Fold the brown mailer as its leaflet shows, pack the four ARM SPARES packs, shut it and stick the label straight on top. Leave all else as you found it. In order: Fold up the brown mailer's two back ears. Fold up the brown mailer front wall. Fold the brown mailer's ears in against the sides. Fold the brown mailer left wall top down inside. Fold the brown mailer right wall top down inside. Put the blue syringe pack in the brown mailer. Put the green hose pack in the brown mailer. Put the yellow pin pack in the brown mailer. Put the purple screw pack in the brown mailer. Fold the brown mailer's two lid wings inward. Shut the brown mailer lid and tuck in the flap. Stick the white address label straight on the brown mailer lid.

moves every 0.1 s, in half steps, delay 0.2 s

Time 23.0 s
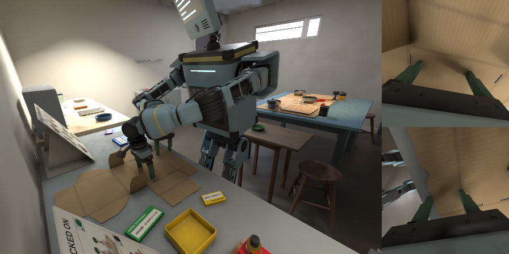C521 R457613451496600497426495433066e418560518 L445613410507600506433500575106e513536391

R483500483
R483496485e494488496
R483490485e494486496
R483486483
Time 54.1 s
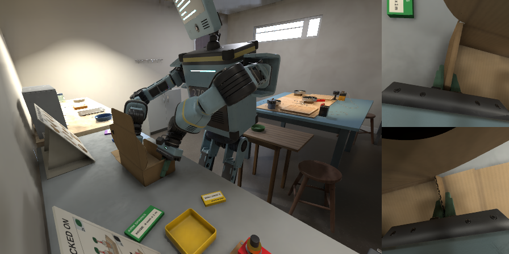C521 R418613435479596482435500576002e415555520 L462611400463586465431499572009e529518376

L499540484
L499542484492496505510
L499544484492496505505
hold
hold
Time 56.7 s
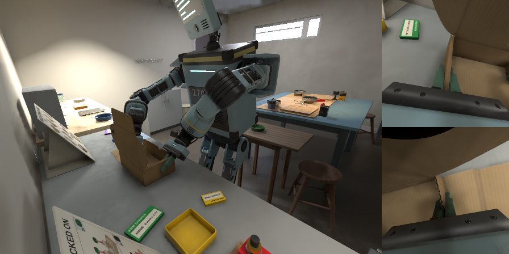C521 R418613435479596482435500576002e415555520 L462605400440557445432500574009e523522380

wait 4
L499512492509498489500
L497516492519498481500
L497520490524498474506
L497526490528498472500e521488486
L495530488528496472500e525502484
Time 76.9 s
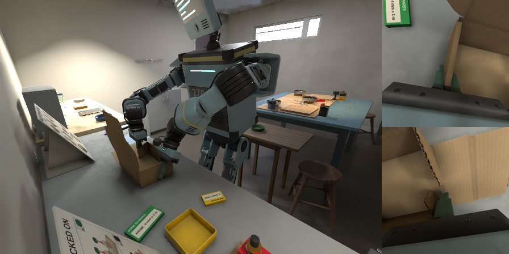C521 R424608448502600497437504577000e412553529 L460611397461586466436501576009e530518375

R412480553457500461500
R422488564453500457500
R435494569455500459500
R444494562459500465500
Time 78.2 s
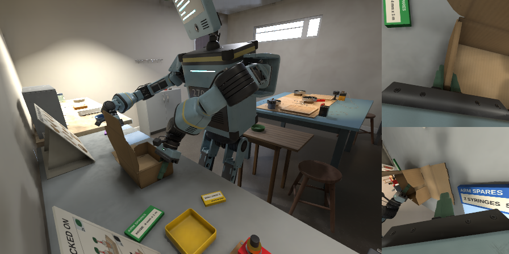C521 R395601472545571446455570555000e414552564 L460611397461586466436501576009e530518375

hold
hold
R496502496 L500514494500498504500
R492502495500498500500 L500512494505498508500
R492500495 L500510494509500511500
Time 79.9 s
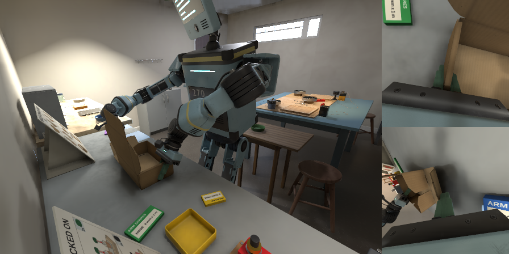C521 R403602458545571447454570555000e414555554 L461611396461586467435499576009e531518374

R520482476 L496516504492500501500
R520474474504500504500
R524464470509500507500
R527460464513500511500e486474467
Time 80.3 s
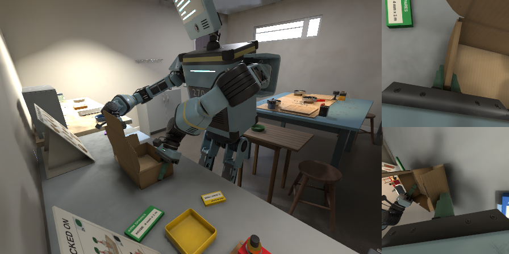C521 R407598453545572447454569556000e413555552 L461611396462586466435501576009e531518375

R531462460515500515500
R537468455515500515500
R539478453515500513516 L498516502
R529492464513500509500
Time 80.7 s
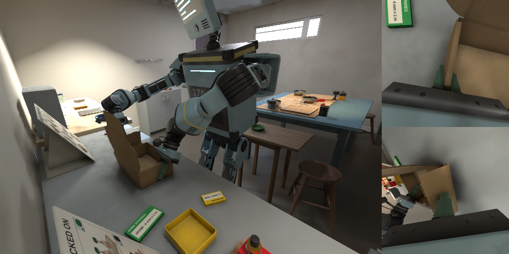C521 R414590445538581455448558562000e410550543 L461611396462586466435501576009e531518375

R516504477506500506533
R511512485502500504500
R509518485502500502530
R511524485
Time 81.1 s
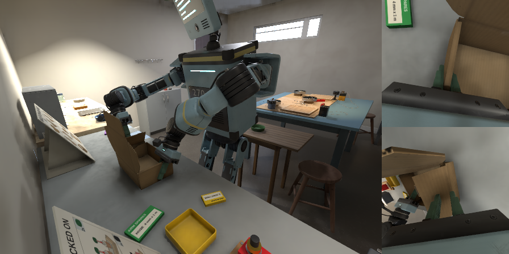C521 R420589438533587462444550566037e410549535 L461611396462586466435501576009e530518375

R513526485
R507516489
R502506496
hold
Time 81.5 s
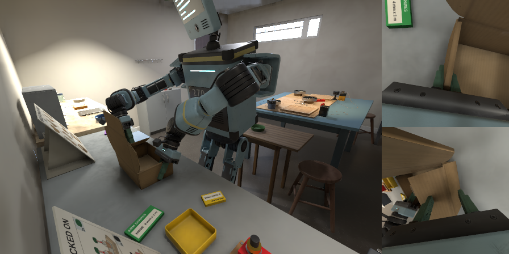C521 R423593435532587463444549567060e411551532 L461611396462586466435501576009e530518375

hold
R503512492505502516500
R507524485513504535500
R507530485518506549500
R503532490518508559495
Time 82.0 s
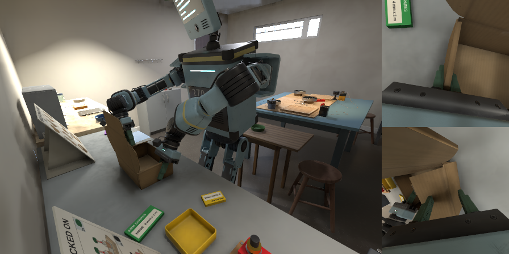C521 R423595434524591465441542569060e411551528 L461611396462586466435501576009e531518375

R496532496513508561500e506490451
R492534503506506558488
R489538509495502542500
R489538513488500527484
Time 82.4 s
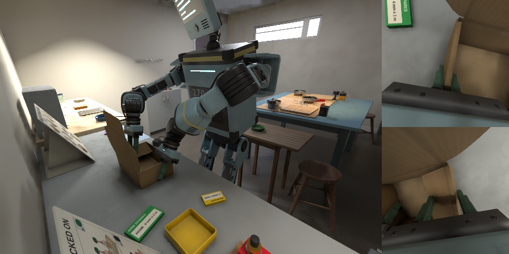C521 R424602432482595476435507575049e412549518 L461611396462586466435501576009e530518375

R485528515491500517500
R487514513497500508484
R487506511502500506500
R485504513506500506490
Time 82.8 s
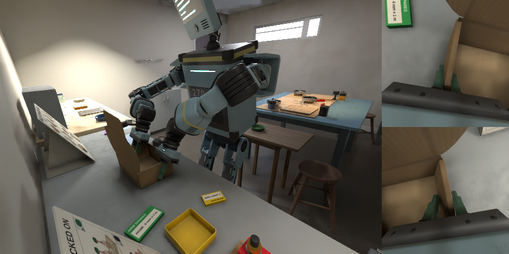C521 R422608434464589471434498575027e413553522 L461611396462586466435501576009e530518375

R485504513506502506490
R487504511506502506491
R490506507506500504493
R494506502504500502494
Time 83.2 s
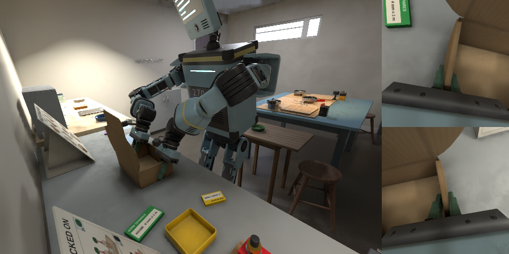C521 R421607436462588471435497576012e412552523 L460611396462586466436501576009e530518375

R494506502504502502495
R494506502506502504495
hold
hold
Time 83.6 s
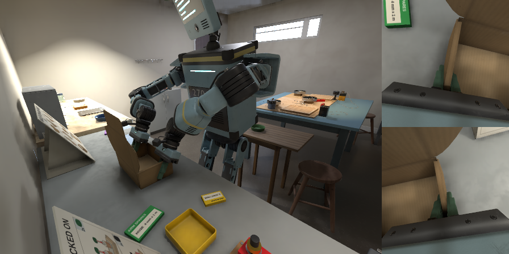C521 R420607436463588471434497575009e412552523 L460611396462586466436501576009e530518375

R494512502504500502508
R496518502502500500500
R496524500498500500500
R498530500496500500508
R498534500496500502500
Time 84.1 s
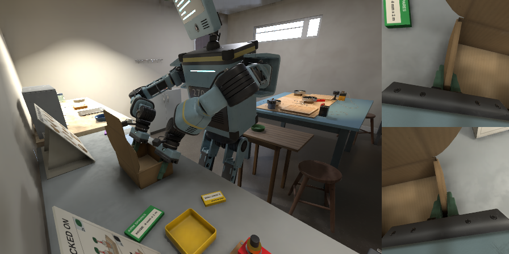C521 R420608436463588470435498576010e413553524 L460611396462586466435501576009e530518375

R498534500496500504500
R498534500494498506500e504512506
R498538500494498506500
R500540502
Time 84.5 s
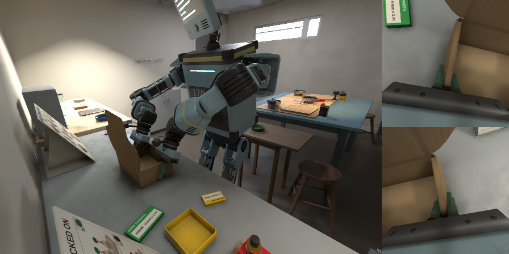C521 R420611436461586468435499576010e413554525 L460611396462586466435501576009e530518375

hold
hold
R498538502494498506500
hold
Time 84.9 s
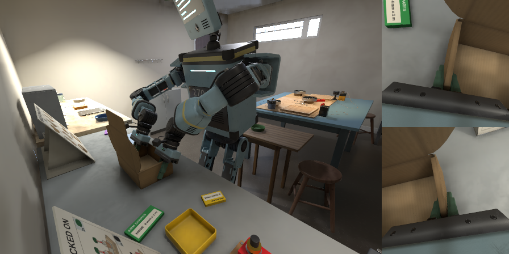C521 R420611436461586467435499576010e413554525 L460611396462586466435501576009e530518375

hold
hold
R498530500496498506510 L500514498494500500510
R498522500498498504520 L500510498496500500520
R498514500498500504500 L500508498498500500500
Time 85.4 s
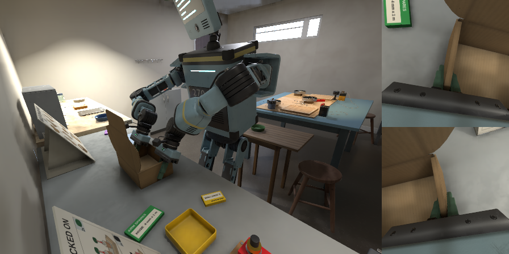C521 R420611436461586467435499576010e413554524 L460611396462586466435501576009e530518375

R498502500498500502506 L498500498500500500508
R507480508504500496500 L502476500506498494500e502470502
R515452517511500487504 L508448503515498485505
R518424527518500479500 L521422507522500478500
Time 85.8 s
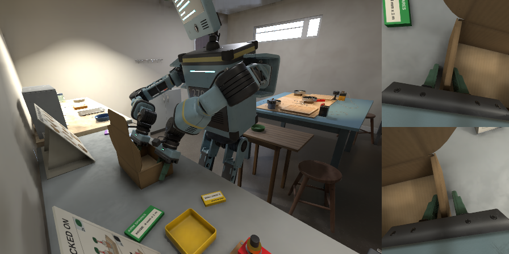C521 R421611437463588470435499576033e412554524 L461610397464588468435501576032e530516375

R517420541526504472508 L536416503528498472515
R498430550522518470500e483456511 L556426476528494474500
R474454556516538473507 L576448444524490478521
R456484559509558479500 L588476421519484485500
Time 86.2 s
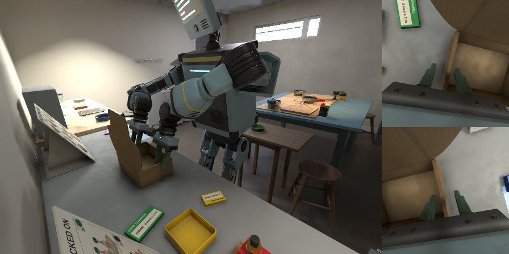C521 R424594444479596483437499578045e409544526 L467593396480596483434500575052e540501372

R448504560503570486507 L585496406513480489520e592504475
R444516560501574488500 L555512402509478489500
R444516558499574490508 L513518403509478491500
R444518558499572490500 L466526416509480491500
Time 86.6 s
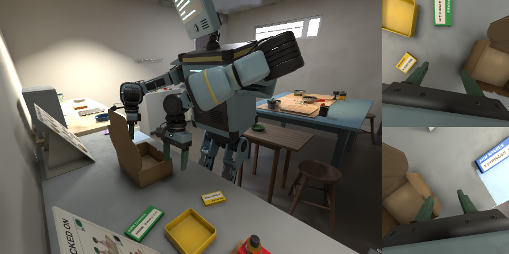C521 R415590457488599495478502597059e407543536 L484588377492599493425499566086e558502367

R448516554499568490507e500496548 L431532431508482493500
R448516554499568492500 L420530446506484494500
R446514556499572492505 L429526457504486496500
R453514550499564492500 L454518475502492498500
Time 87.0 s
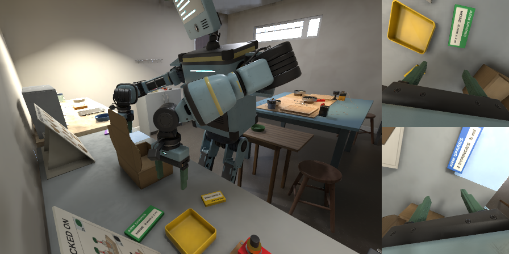C521 R403593469494600499532503595073e408543548 L475593360499600499416499554086e545510369

R463512541499552492500 L481510491
R478508526500532496500
hold
R500502500502502500500
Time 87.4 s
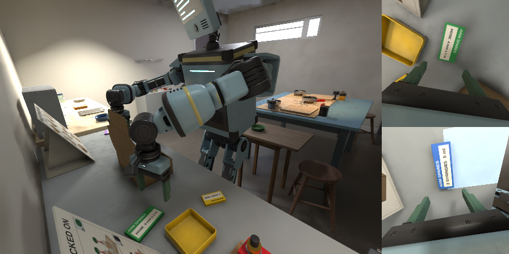C521 R393595480499600500570500571078e409543555 L466595355500600501413500549086e538514371

hold
hold
hold
R502502502
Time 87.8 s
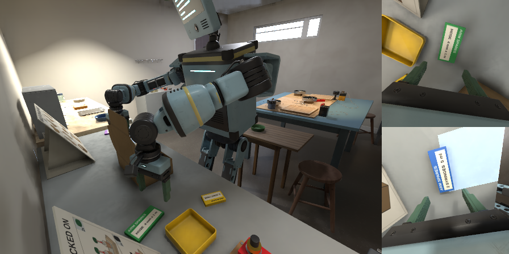C521 R393595480500600501572500570078e409543555 L466595355500600500413500550086e538514371

L502500504
hold
R500502502
hold
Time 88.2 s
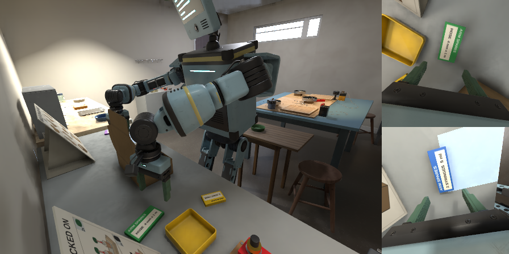C521 R393595480499600501572500570078e409543555 L467595356500600500413500550086e538514371

hold
R487522515500500500497 L489522481500500500497
R472544530500500500496 L477544462500500500496
R467556539 L471556456
R468554534 L469554458
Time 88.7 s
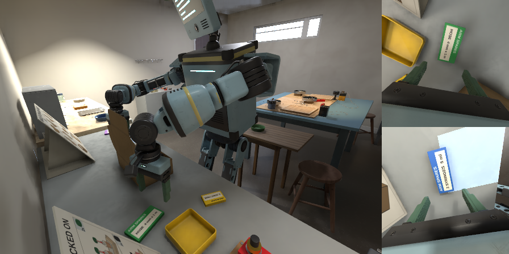C521 R391599483499600501572500570074e410544557 L465598353500600500413500550082e534519373

R480552524 L482554471
R493548511 L493550486
R498532502 L498534494
R500516498 L500520498
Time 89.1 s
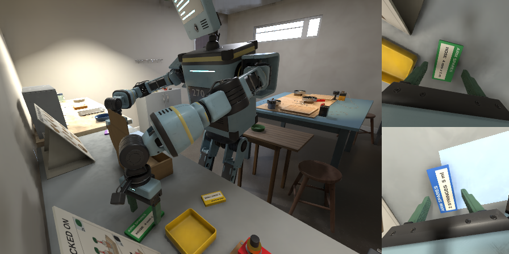C521 R386610489500600501572500570074e411547560 L460610346501600501413500550082e524531380

Re498494498 L500508500
hold
hold
R500502500500500500465 L500502500500500500465
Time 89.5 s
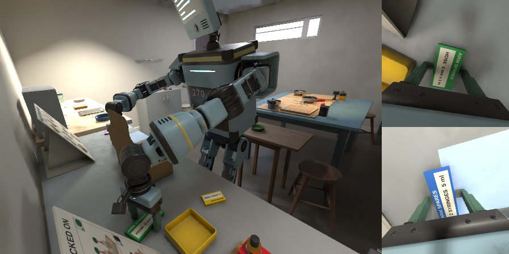C521 R386614489499600501572500570074e411547560 L460613346500600500413500550082e523532381

hold
hold
hold
hold
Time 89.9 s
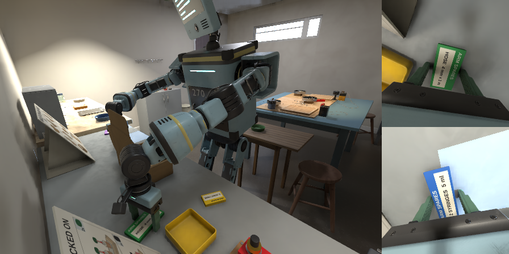C521 R386614489499600501572500570050e411547560 L460614346500600500413500550060e523532381

hold
R500496500 L500498500
R500474500500500500490 L500474500
R500446500 L500444500
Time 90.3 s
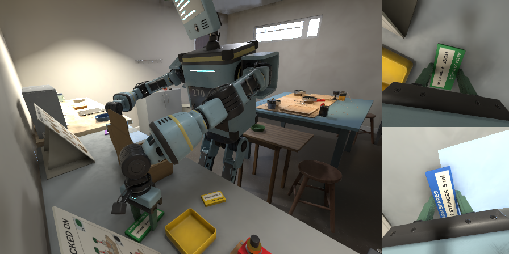C521 R386613489499600501572500570047e411547560 L460614346500600500413500550056e523532381

R500422500 L500420500
R502412500 L500414502
R500416500 L500416500e511442489
R500432500 L500430500
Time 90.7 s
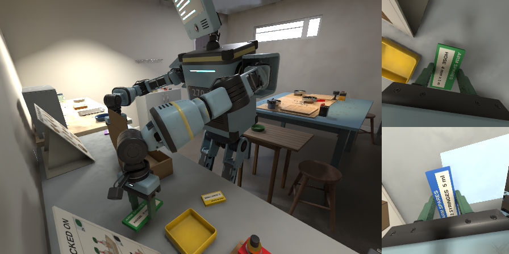C521 R386598489499600501572500570046e410542562 L460598346500600500413500550056e528522377

R500460500 L500460502
L500486502
R500500500
hold
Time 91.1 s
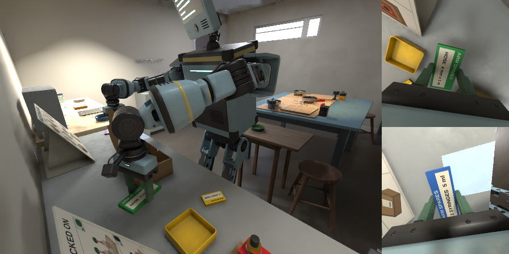C521 R386588489499600501572500570046e409539561 L460588346500600500413500550056e529515376

hold
hold
R500500500 L500500498
hold
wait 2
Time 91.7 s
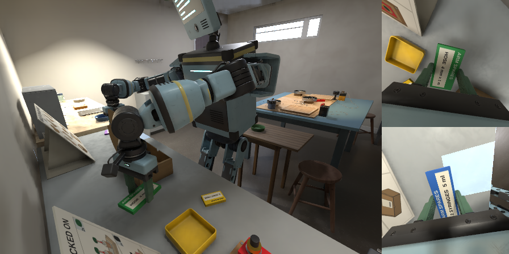C521 R386588489499600501572500570046e409539561 L460588345500600500413500550056e529515376

R506498494500490500500 L524500520500504500500
R513498487500478500500 L549498541500508500500
R517498485500476500500 L568496551500510500500
R515500485500478500500 L579498560502510500500
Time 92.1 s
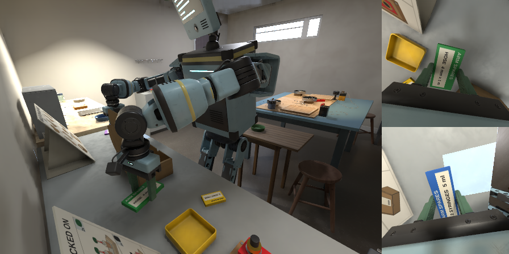C521 R387588487499600501566500575046e409539561 L465588350500600500415500552056e536511372

R513500487502478500500 L579498570502512500500
R515500485502474500500 L573498593500516500500e573468487
R515498483500472500500 L554498610500518498500e544468497
R517498483500470498500 L496498615502518498500e480482507
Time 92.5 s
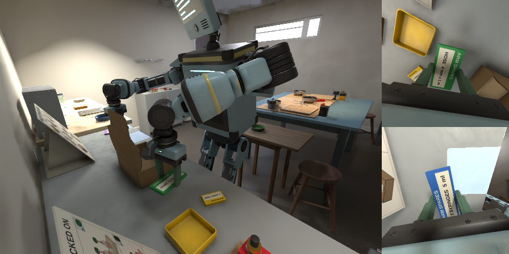C521 R390588484499600501551499586046e408539558 L482588365500600499420500560056e555504367

R517502485500470498500 L438502609502518498500e421496520
R515502483500472500500 L403502603500516498500e390502534
R515498483500472500500 L393500594500514500500e387506544
R519498483500470500500 L396506588502514502500e391514550
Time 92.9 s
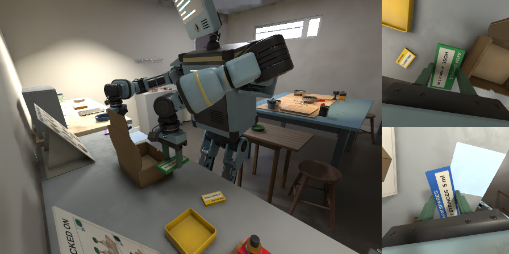C521 R394588480500600501530499595046e408540555 L473588390501600500429501570056e542502371

R519500483500470500500 L405514575500510502500
R517498481500472500500 L420532556
R517498483500472500500 L440556534500502502500
R517500483500470500500e497494486 L469580514
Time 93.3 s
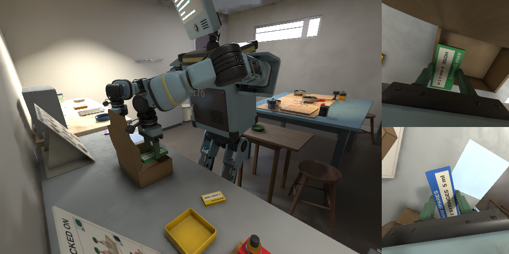C521 R398587476499600501508499600046e407540551 L453591407501600500434501575056e520507383

R519498481500470500500 L492586501
R519498481500472500500 L502572496
R519500483502470500500 L502552498500500500504
R517500485502470500500 L500532498
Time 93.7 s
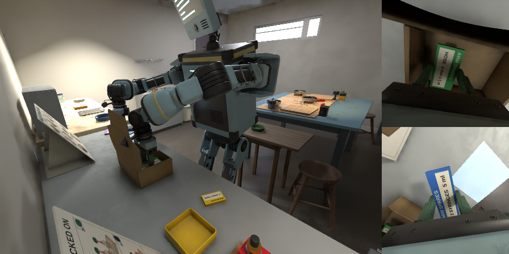C521 R402587472499600501486499599046e407540548 L448608409500600501435500576056e515519387

R517500483500472498500 L500518500500500500510
R517500483500472498500 L502506500500500500506
R517500483500470500500 L500500500500500500507
R517500481500470500500
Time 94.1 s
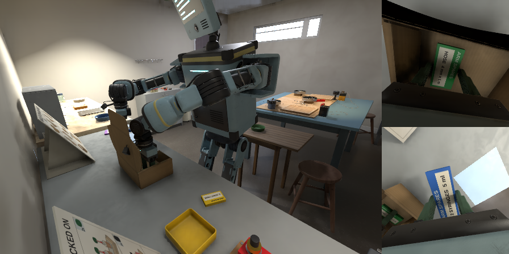C521 R405587468500600501464499593046e407540544 L449613409500600500435500576065e514522387

R515500481500472500500 L500488500
R515500481500472500500 L500458500
R518500479500472500500 L504426500e511446489
R528500468500478500500 L520408501
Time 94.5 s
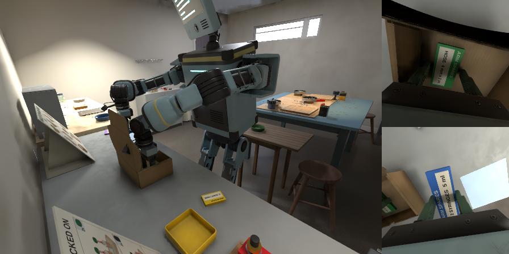C521 R409587464500600501444499583046e407541540 L448608409500600500435500576073e515519387

R539500451500488500500 L544408497
R556502422500494500500e514504417 L575430480500504500500
R571506399e524506392 L602460466500510500500
R574508388e534508383 L615488451500514500500
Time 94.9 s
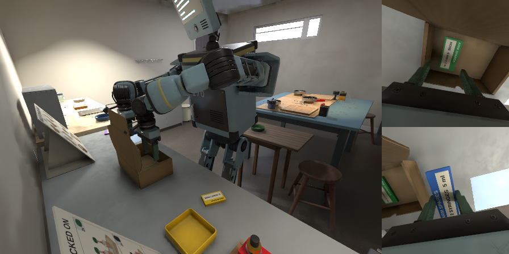C521 R417588453500600501434499576046e408542528 L458590407500600500436500577073e525505380

R566518395e540510393 L618510441502518498500
R548536414 L620516437502520498500
R530556440 L618516439500520500500
R514578469 L618516441500518500500
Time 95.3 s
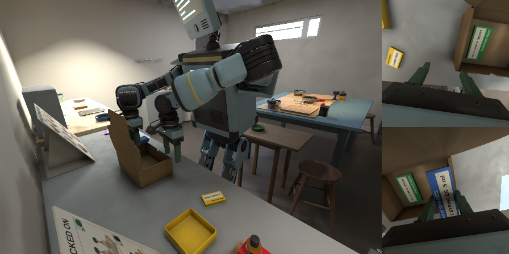C521 R431592430500600502434499575046e416544504 L483590394500600500446500584073e549502369

R503584492 L618514441500518498500e635528484
R498572502 L618516439500518498500e642546496
R498550502498500502505 L612516442500518498500e635542508
R498530502 L597514451500516498500e607526516
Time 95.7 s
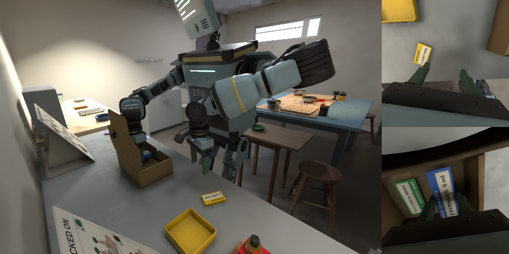C521 R433609426500600501435499576046e421552501 L509593381500600501459499591073e580509365

R500518502500500500510 L571510463498512500500
R498506500500500500507 L537504479
R498500500500500500509
R498498500 L500502500500500498500
